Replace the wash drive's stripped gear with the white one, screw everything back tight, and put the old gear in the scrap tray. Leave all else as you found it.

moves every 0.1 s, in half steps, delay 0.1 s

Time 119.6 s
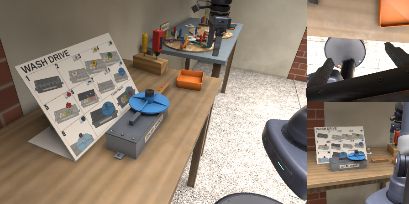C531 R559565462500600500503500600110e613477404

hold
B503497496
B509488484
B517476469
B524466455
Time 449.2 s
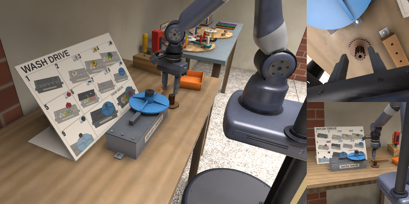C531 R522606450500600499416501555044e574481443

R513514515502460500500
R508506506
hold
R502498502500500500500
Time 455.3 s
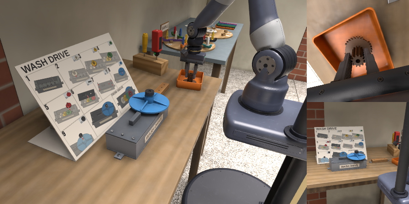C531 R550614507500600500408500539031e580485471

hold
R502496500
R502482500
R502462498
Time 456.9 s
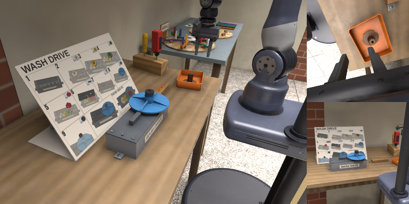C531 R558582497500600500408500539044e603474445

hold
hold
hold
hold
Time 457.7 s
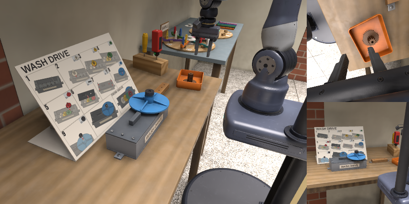C531 R558582497500600500408500539044e603474445

done
